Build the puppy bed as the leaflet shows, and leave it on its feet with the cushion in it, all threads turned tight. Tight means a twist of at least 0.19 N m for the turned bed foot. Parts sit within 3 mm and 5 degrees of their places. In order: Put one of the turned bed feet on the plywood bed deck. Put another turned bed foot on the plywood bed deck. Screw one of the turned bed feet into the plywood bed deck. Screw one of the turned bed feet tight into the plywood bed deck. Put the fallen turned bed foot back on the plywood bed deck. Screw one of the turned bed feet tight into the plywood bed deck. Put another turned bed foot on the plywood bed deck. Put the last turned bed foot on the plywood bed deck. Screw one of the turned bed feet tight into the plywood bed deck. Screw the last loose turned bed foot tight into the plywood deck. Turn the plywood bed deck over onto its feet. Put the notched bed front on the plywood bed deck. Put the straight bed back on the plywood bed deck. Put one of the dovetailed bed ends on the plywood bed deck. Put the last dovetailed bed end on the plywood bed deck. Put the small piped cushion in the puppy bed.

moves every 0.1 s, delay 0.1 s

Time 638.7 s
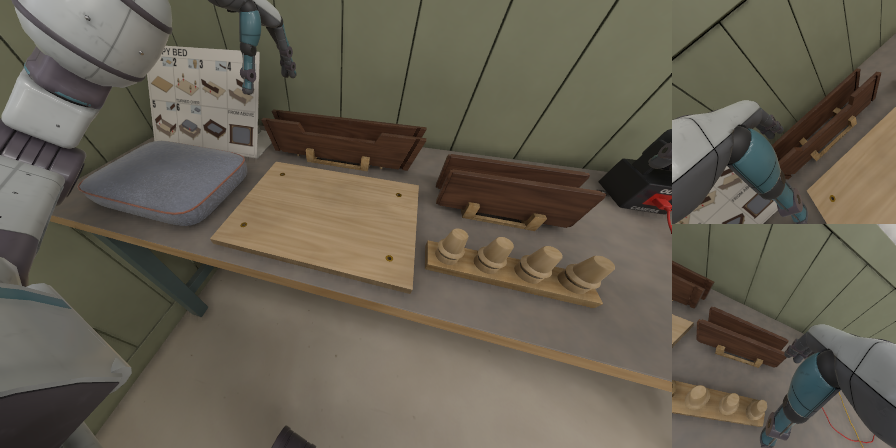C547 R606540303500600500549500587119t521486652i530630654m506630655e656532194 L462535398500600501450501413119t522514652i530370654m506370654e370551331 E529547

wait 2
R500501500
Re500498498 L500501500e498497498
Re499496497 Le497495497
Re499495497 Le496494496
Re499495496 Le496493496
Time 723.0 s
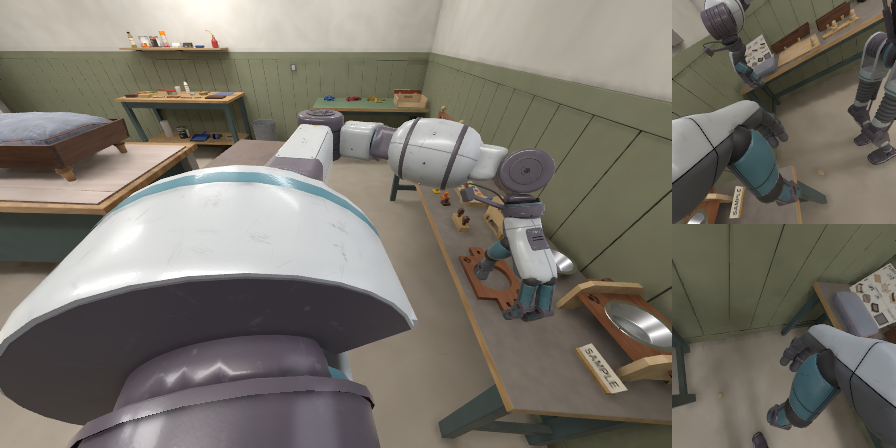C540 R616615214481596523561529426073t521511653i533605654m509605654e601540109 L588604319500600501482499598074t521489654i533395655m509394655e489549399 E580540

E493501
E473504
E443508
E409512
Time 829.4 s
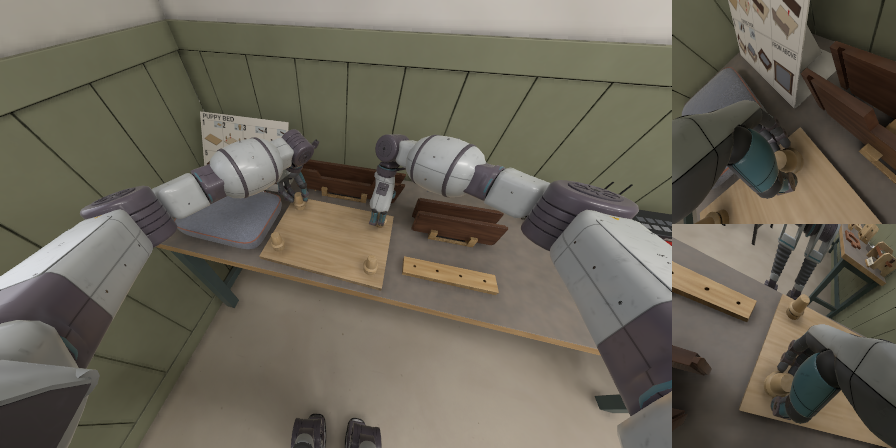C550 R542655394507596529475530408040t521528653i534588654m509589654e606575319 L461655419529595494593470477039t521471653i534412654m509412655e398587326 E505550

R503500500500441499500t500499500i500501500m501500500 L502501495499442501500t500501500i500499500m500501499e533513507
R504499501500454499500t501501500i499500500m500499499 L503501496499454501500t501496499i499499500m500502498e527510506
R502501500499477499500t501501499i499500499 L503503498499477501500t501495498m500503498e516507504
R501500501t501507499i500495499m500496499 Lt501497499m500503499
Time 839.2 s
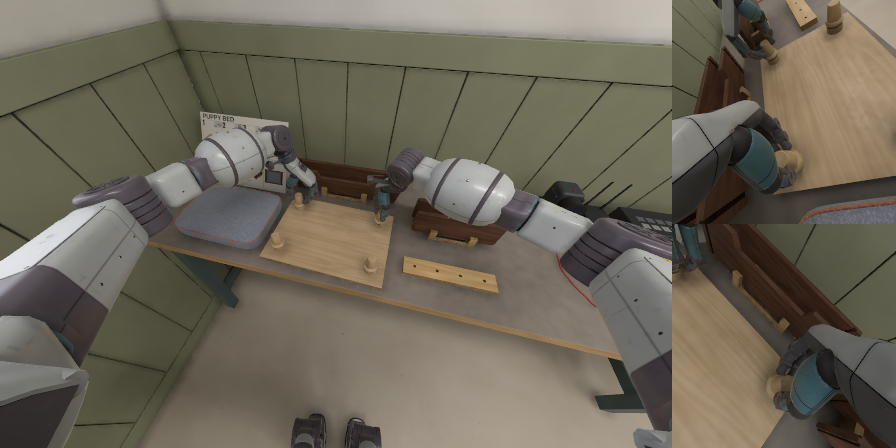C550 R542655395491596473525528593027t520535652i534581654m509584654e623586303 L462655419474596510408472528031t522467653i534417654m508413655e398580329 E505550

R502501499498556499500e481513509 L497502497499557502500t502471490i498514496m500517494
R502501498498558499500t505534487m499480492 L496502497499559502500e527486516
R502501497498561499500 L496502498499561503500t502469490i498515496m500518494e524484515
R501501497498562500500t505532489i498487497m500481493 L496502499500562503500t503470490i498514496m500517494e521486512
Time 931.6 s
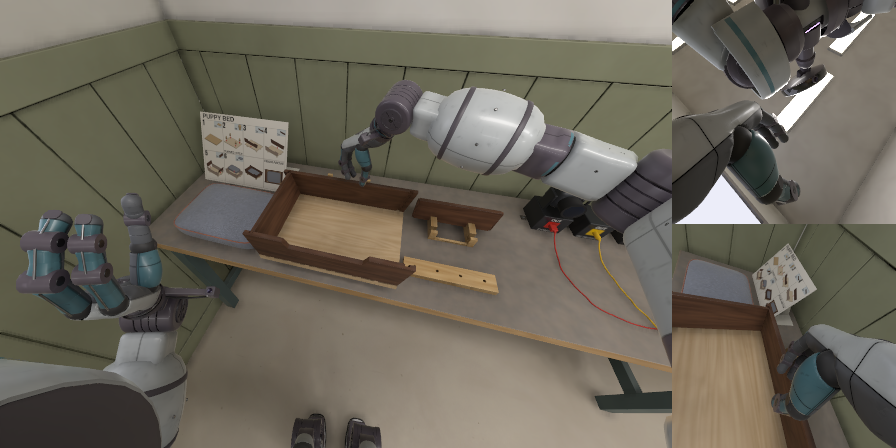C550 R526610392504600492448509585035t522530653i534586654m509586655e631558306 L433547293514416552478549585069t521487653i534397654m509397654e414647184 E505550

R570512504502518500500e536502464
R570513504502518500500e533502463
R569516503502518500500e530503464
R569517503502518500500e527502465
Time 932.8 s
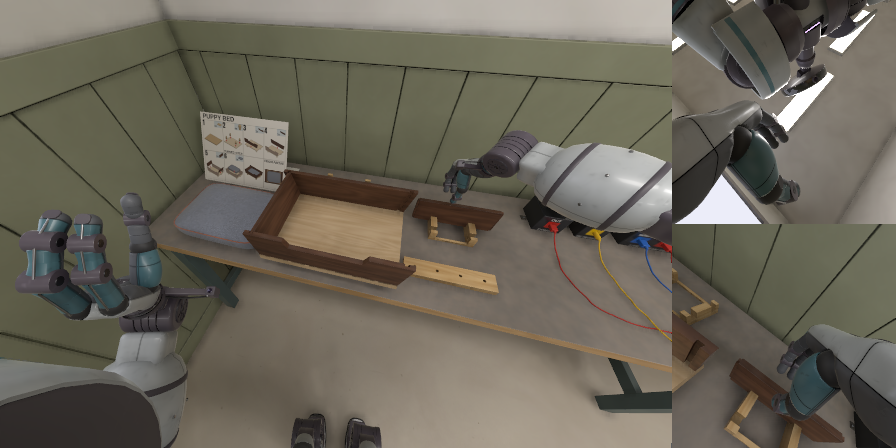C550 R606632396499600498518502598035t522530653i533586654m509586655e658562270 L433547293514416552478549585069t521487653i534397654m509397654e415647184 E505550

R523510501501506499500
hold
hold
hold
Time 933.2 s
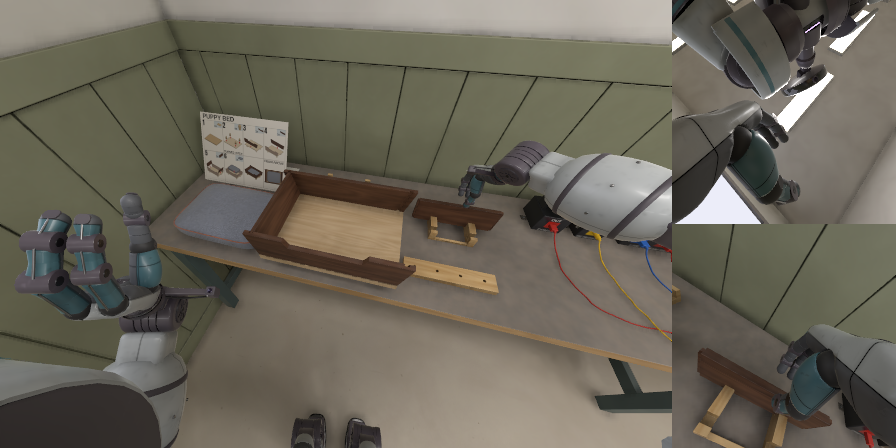C550 R615636397500600499525501597035t522530653i534586654m509586655e658562268 L433547293514416552478549585069t521487653i534397654m509397654e415647184 E505550

hold
hold
R499512501
R498524502
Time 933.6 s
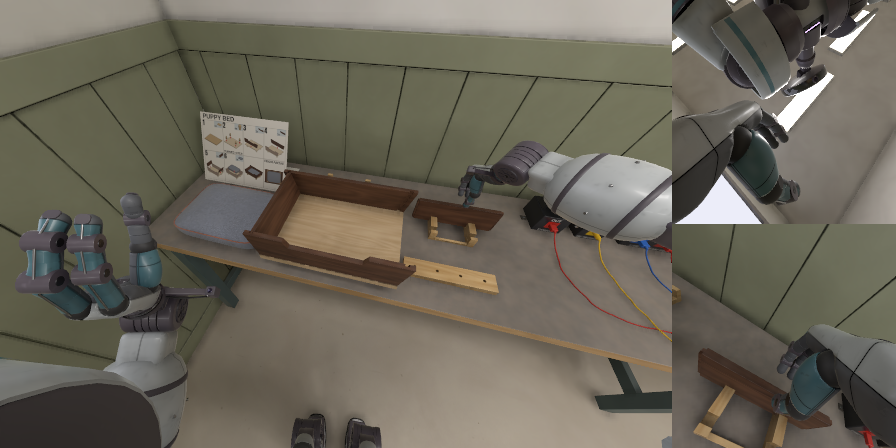C550 R614636397500600500525500597035t522530653i534586654m509586655e658562268 L433547293514416552478549585069t521487653i534397654m509397654e415647184 E505550

R498529502
R499524502t500502500i500499500m500498500
R500519501t500505500i500496500m500495500
R500516500m500495500
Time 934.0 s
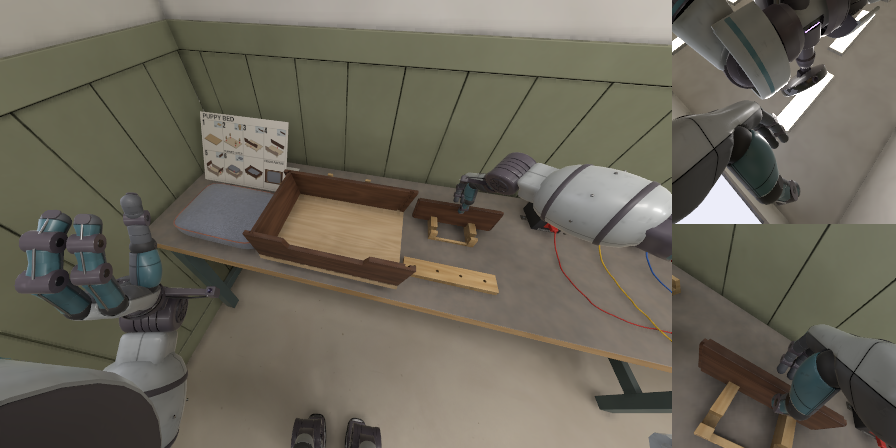C550 R614647397500600499525501597034t522531653i533585654m509585655e656567270 L433547293514416552478549585069t521487653i534397654m509397654e415647184 E505550

R500508500501499500500t500504500i500496500m500495500
Rt500504500i500496500m500495500
Ri500496500m500495500
R500500500t499504500i500496500m500494500
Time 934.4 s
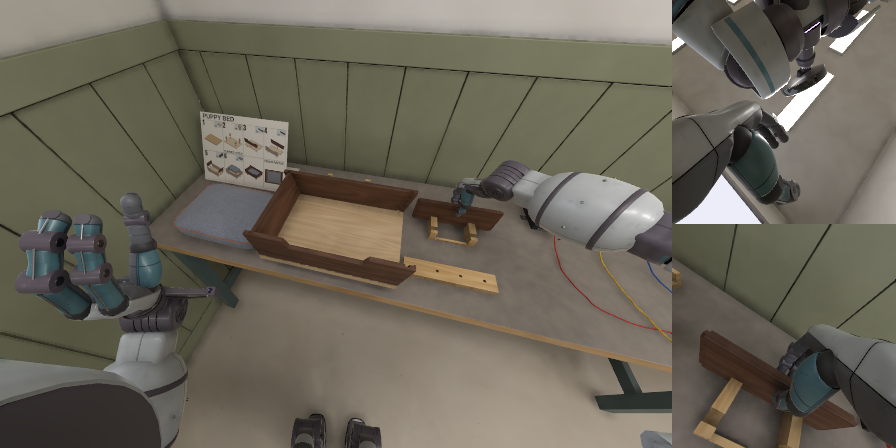C550 R614650398500600500524500597022t522537653i534580654m509578655e656568270 L433547293514416552478549585069t521487653i534397654m509397654e415647184 E505550

Rt499504500i500496500m500494500
Rt500504500i500496500m500494500
Rt500499500i500496500m500497500
Ri500496500m500500499
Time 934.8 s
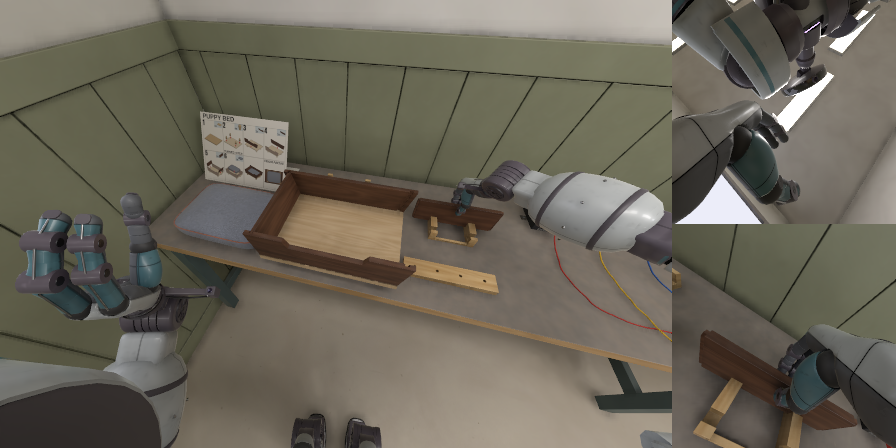C550 R614650398500600500524500597014t521539654i534575654m509573655e656568270 L433547293514416552478549585069t521487653i534397654m509397654e415647184 E505550

Ri500495500
Ri500495500
Rt501509498i499498499m500495499
Rt502524493i498492496m499489496
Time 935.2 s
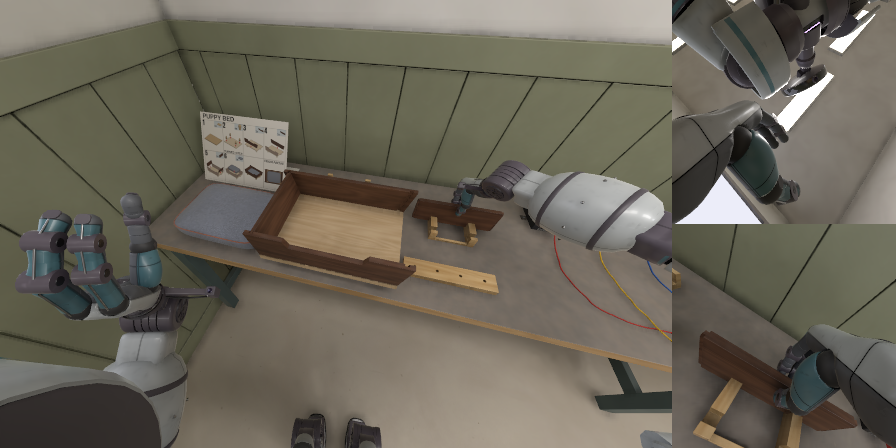C550 R614650398500600500524500597014t521537653i534571655m509573654e656568270 L433547293514416552478549585069t521487653i534397654m509397654e415647184 E505550

R500499499t504536486i497485493m498484492
R500489500t505537484i497483493m498483491
R500477500500501500500t505537484i497482493m499482491
R499462500e505483498
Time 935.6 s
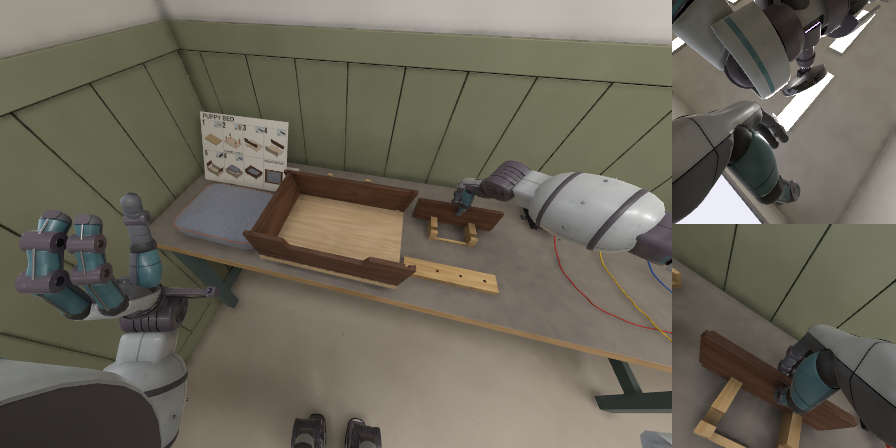C550 R614647397500600500524500597009t521541653i533571654m508571654e657566269 L433547293514416552478549585069t521487653i534397654m509397654e415647184 E505550

R499453496
R497448490
R496447483499499500500
R497448474500496500500
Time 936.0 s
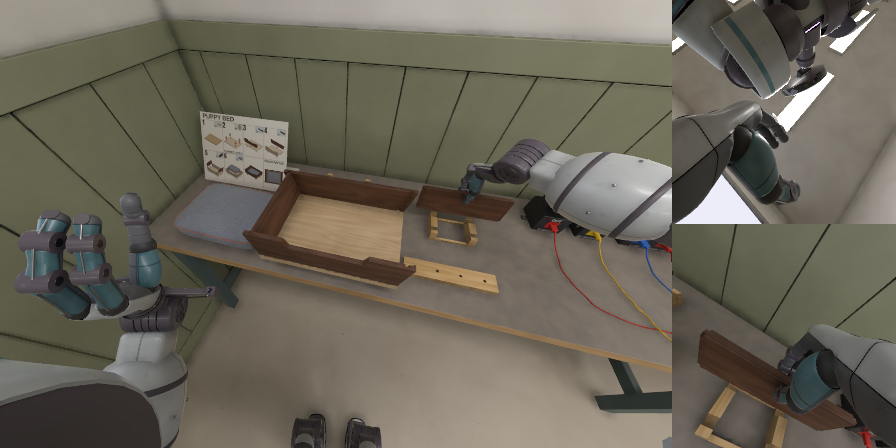C550 R613629395500600500525500597009t522541653i534571654m511571654e660559265 L433547293514416552478549585069t521487653i534397654m509397654e415647184 E505550

R501446468501492500500e516475467
R504446461501488500500
R506444457502484500500
R507446454502482500500
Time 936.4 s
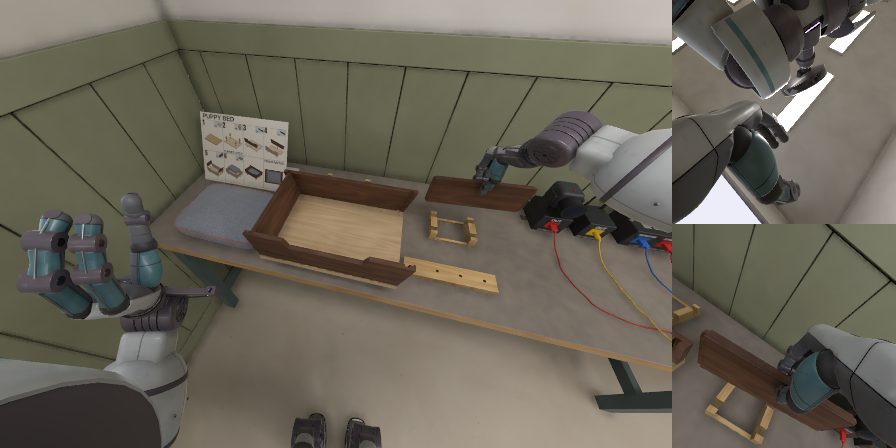C550 R614607382501600502512498599009t522541653i534571655m511571654e667549249 L433547293514416552478549585069t521487653i534397654m509397654e415647184 E505550

R508445455502480501500
R507446455502478501500
R505447454503476501500
R498450454504473502500
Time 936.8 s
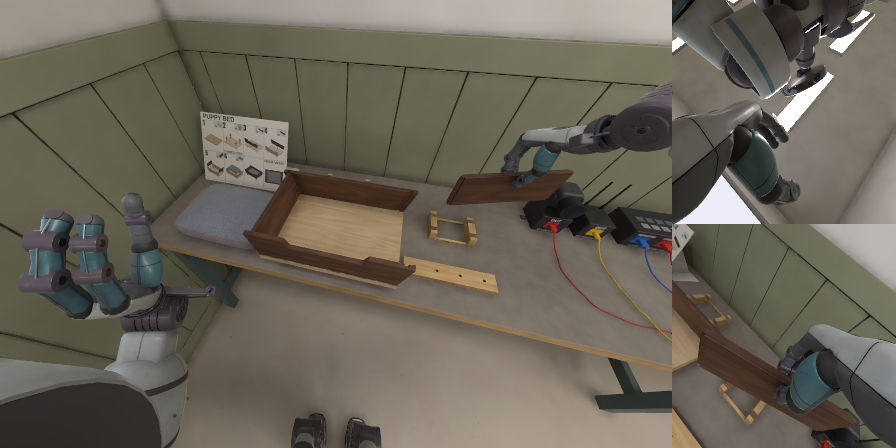C550 R616585363500600507483493598009t522541653i534571655m511571654e671541228 L433547293514416552478549585069t521487653i534397654m509397654e415647184 E505550

R490455456504468503500t504536485m496481490
R475470466504465503500
R462488478504464504500
R450508494503466504500
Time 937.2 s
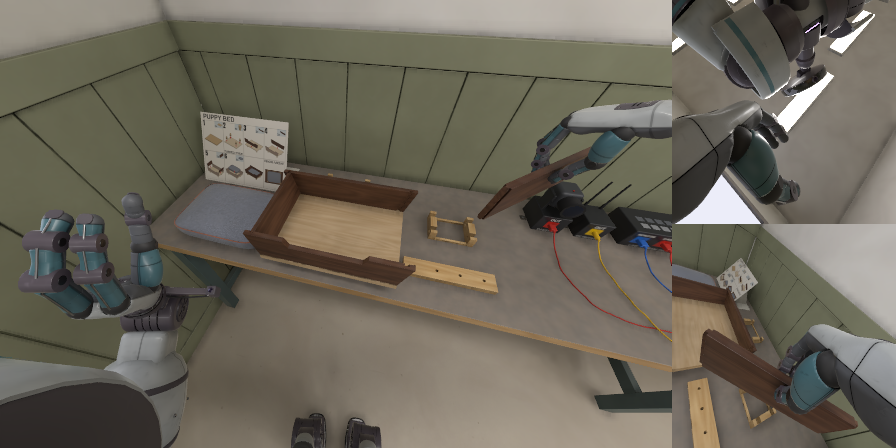C550 R607570347492599513438485577009t522541653i533572655m505570654e671538218 L433547293514416552478548585069t521487653i534397654m509397654e415647185 E505550

R445521506503469504500
R441530513502473504500e497513548
R442534516501476505500e494515553
R442534518501479504500e491518556
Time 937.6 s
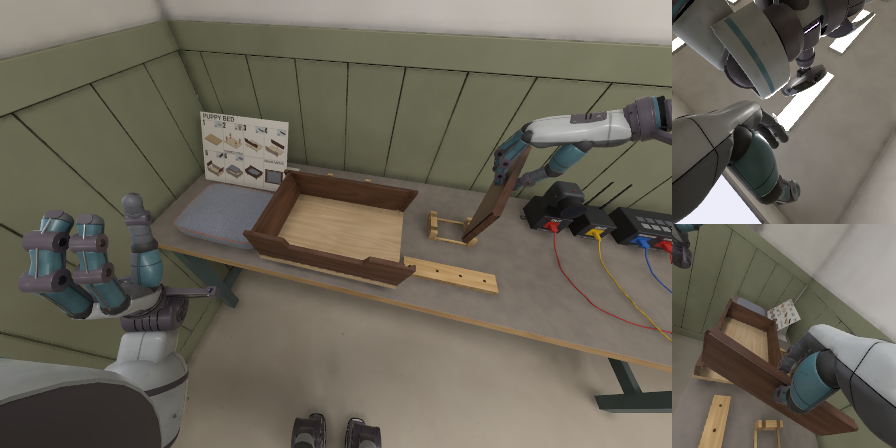C550 R587579348484598512416480550009t522541653i533572655m505570654e670543235 L433547293514416552478549585069t521487653i534397654m509397654e415647184 E505550

R445536518501482503500e487521556
R453535516501485503500t503536485i497481492e487520548
R464532513501489502500
R479525507501494501500
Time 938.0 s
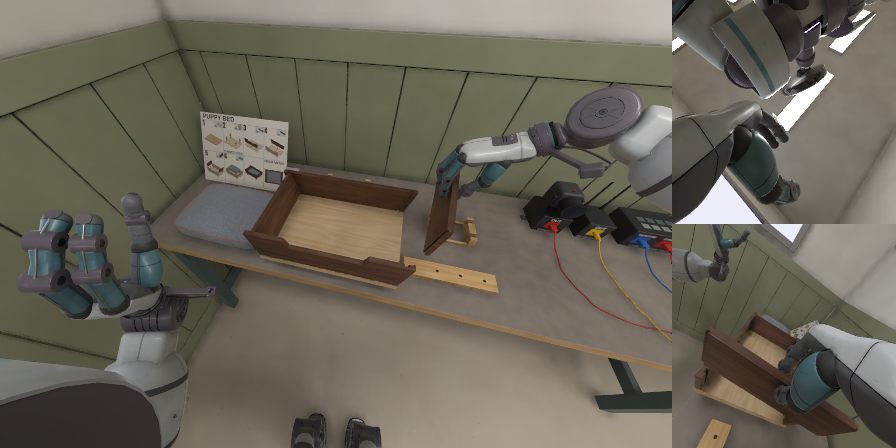C550 R566593355477597508407476527009t522541653i534572655m505570654e665551255 L433547293513416552479549585069t521487653i534397654m509397654e415647184 E505550

R490517502
R498508500
hold
R500499500
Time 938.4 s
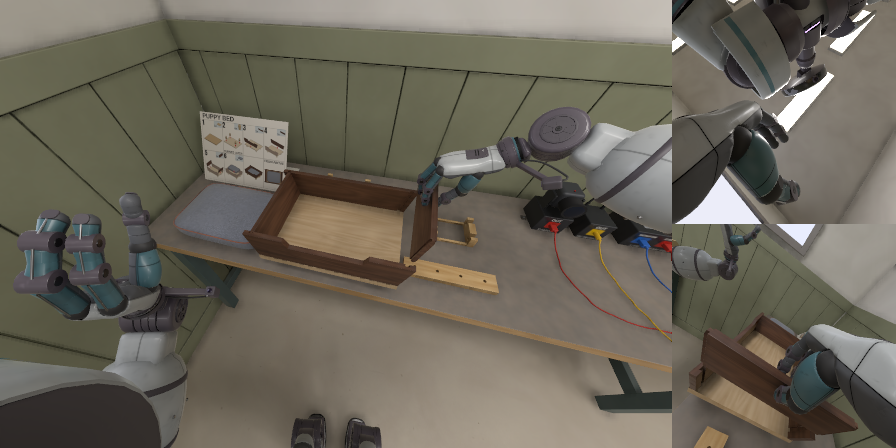C550 R561600357476597508406475524009t522541653i534571655m505570654e664553258 L433547293514416552478549585069t521487653i534397654m509397654e415647184 E505550

Rt502536485
hold
hold
R499504501501499502500
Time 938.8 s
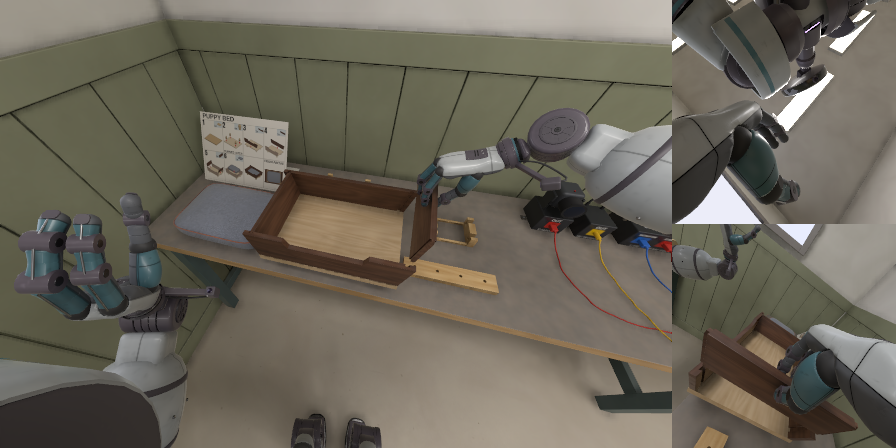C550 R561600357476597508406475524009t521541653i534571655m505570654e664553257 L433547292514416552478549585069t521487653i534397654m509397654e415647184 E505550

R498508502502498503500
R498511503502497503500
R498507503502497502500
R499505502t501535485m502481490
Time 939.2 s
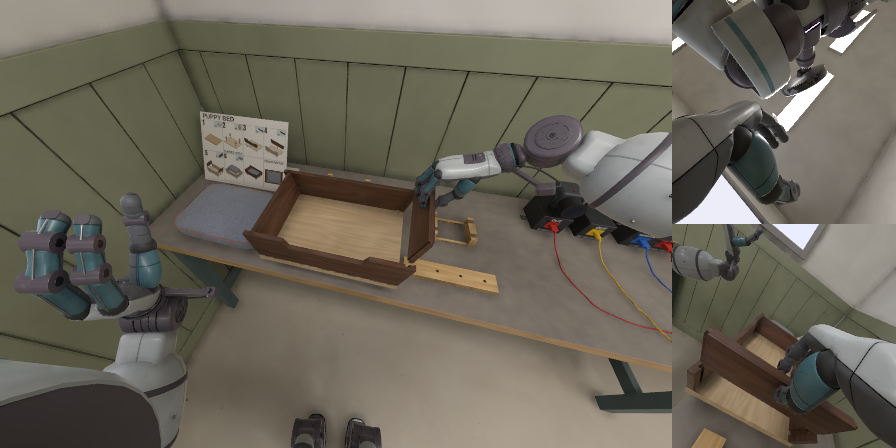C550 R561603358473596510406471521009t521541653i534571655m505570654e663556258 L433547292514416552478549585069t521487653i534397654m509397654e415647184 E505550

hold
hold
hold
R498502500
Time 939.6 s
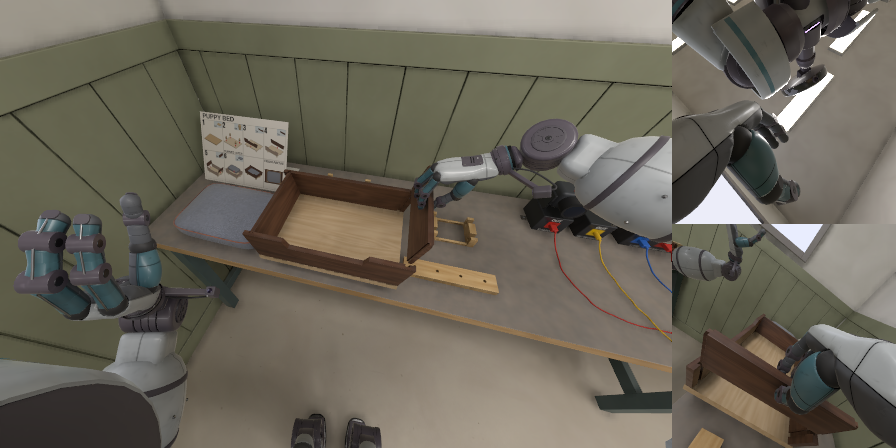C550 R560604358472596510406471520009t521541653i534571655m505570654e663556258 L433547293514416552478549585069t521487653i534397654m509397654e415647184 E505550

R497505500499501501500i496480491
R498505499
R499502499500501500500
R500500498502500499500
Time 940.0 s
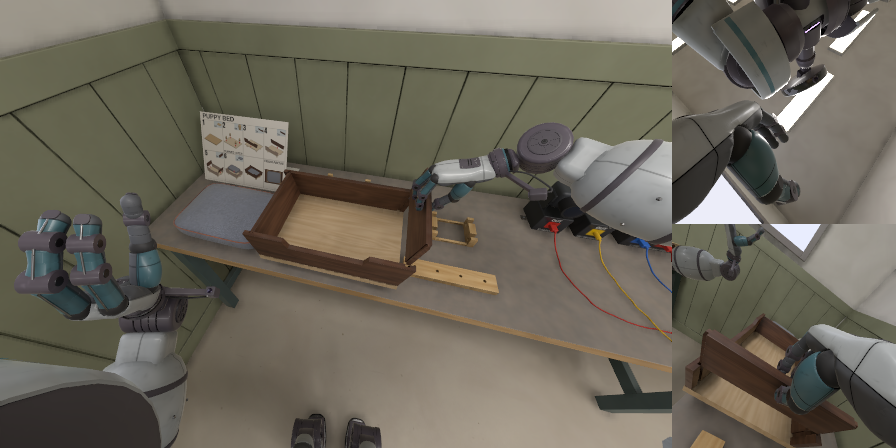C550 R560606358472595509407470521009t521541653i534571654m505570654e663557258 L433547292514416552478549585069t521487653i534397654m509397654e415647184 E505550

R501500498502499499500
R502500498501498500500
R502500499
R501501499501499500500
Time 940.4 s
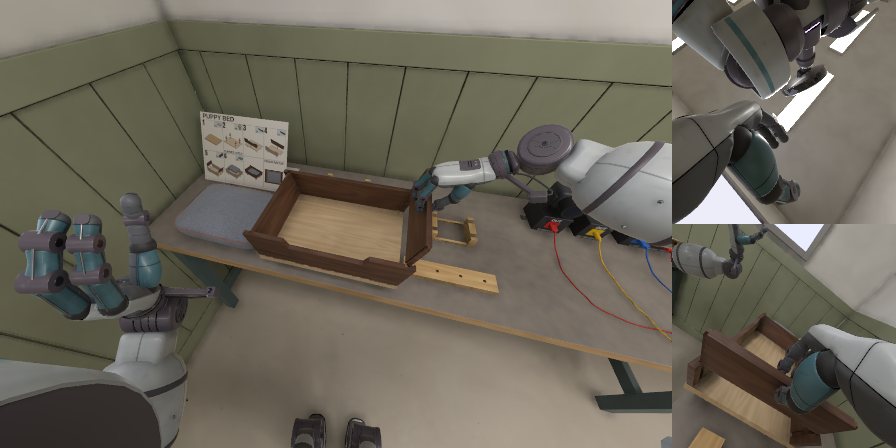C550 R560606357472595511406471519009t521541653i534571654m505570654e663557258 L433547293514416552478549585069t521487653i534397654m509397654e415647184 E505550

R500501498t500536485m503481489
R498500497
R496500497m500483491
R496501498500500500500m495488495
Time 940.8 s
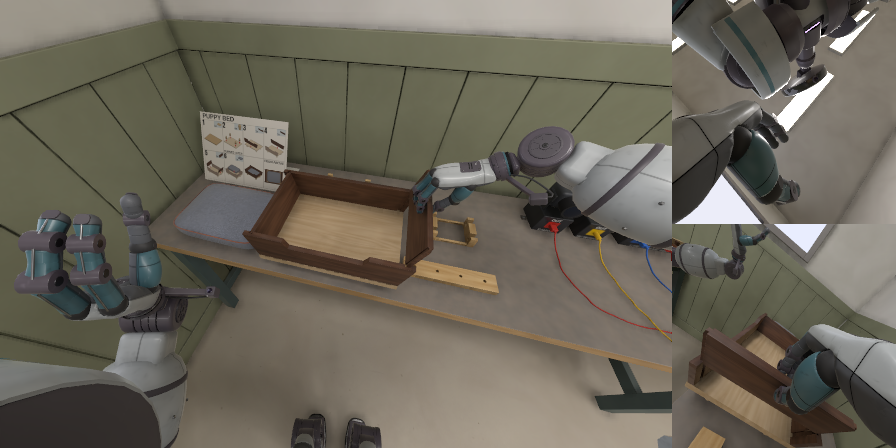C550 R560607357472595511406470518009t521540653i534570654m513569653e663557257 L433547293514416552478549585069t521487653i534397654m509397654e415647184 E505550

R497502499499500500500
R498502499498500500500t501537484i496482492m496487493
R499502499498499500500m498484492
R500503500498500500500
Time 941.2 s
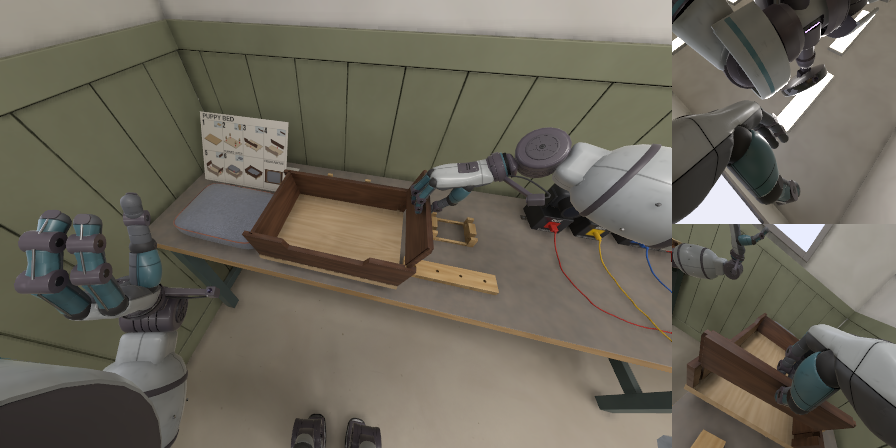C550 R559607357472595510406470520009t519540653i534570654m510570654e663558258 L433547293514416552478549585069t521487653i534397654m509397654e415647184 E505550

R501503500
R501504499499501500500
R501504499499501500500t503537485m497485493
R501504500
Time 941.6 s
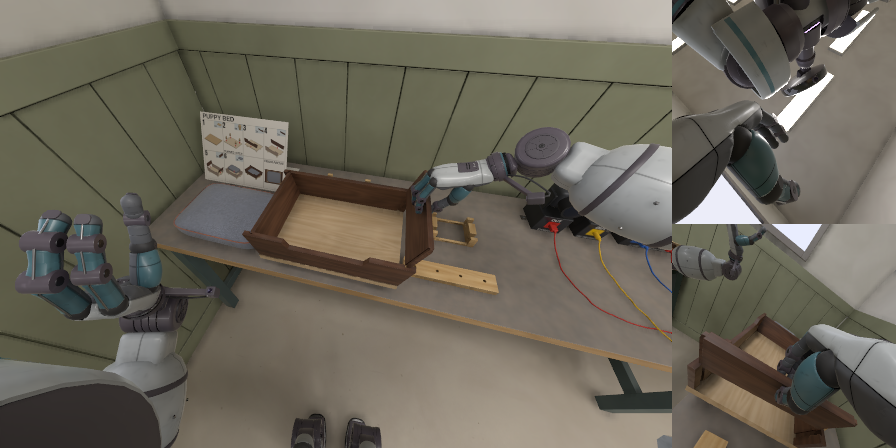C550 R559608357472595509407470521009t519540653i534570654m511570654e663558258 L433547293514416552478549585069t521487653i534397654m509397654e415647184 E505550

R501504501499500500500
R499505502499499500500
R498504503499498500500t504537484
R499501503
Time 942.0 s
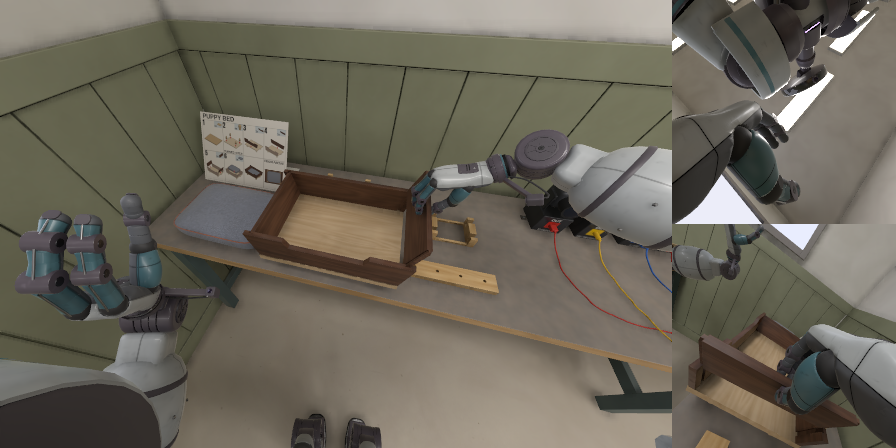C550 R559609357471595508407470521009t519540653i534570654m511570654e663558259 L433547292514416552478549585069t521487653i534397654m509397654e415647184 E505550

hold
hold
hold
R499498499498502496500e500492502
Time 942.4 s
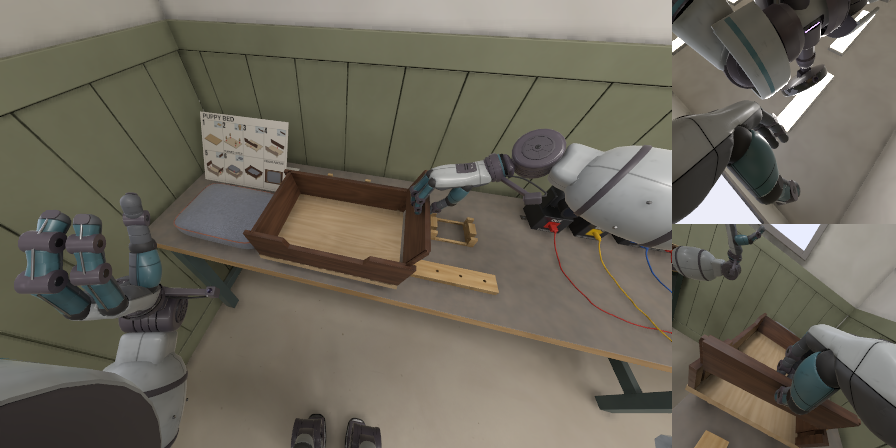C550 R559609358472596507407471521009t520540653i534570654m511570654e663559259 L433547293514416552478549585069t521487653i534397654m509397654e415647184 E505550

R498495497497504493500t505537484
R497494498497502494500
R498497498497499498500
R499498499
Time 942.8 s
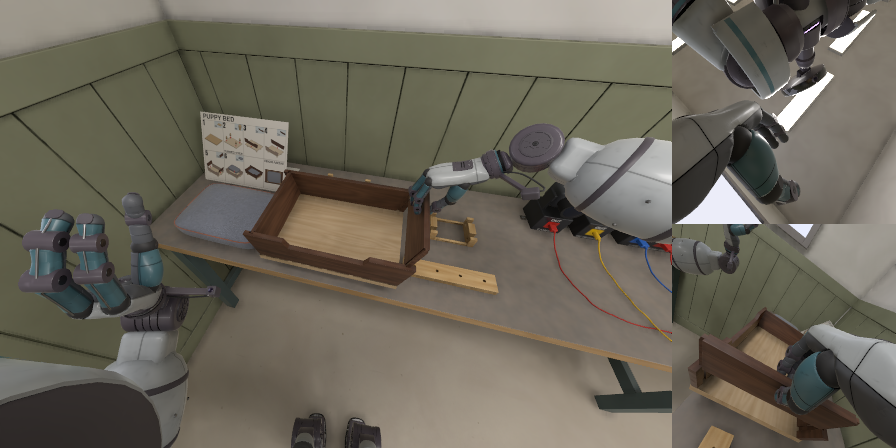C550 R558608357478597505406478524009t520540653i534570654m511570654e662556261 L433547293514416552478549585069t521487653i534397654m509397654e415647184 E505550

R500500500498499501500
R500501500498500501500
R501501500498501500500
R502501500498501500500t506537484m497484492
